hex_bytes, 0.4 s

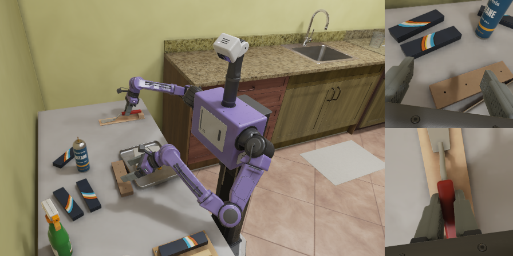R -345 942 1516, -31 94 -15, -41 0 91, 19. L -213 844 889, -84 53 6, 8 1 100, 94. Base. Camera 987, 4 56 83, 100 -8 0

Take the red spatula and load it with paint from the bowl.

94D7394DE80A8067E7FEB800800800800800800000800800800
